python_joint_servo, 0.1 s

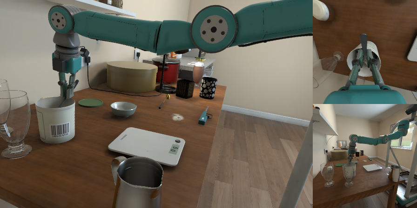R joints -11 68 27 -9 -86 92, 1153 131 145, 18 -12 -98, -97 -17 -16, 9. Camera 657 636 351, 31 -90 -32, -93 -36 9
arm.servo_j([-0.194, 1.184, 0.477, -0.156, -1.506, 1.607])
arm.gripper.move(0.009)

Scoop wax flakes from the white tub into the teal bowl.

arm.servo_j([-0.130, 1.189, 0.478, 0.020, -1.534, 1.627])
arm.gripper.move(0.000)
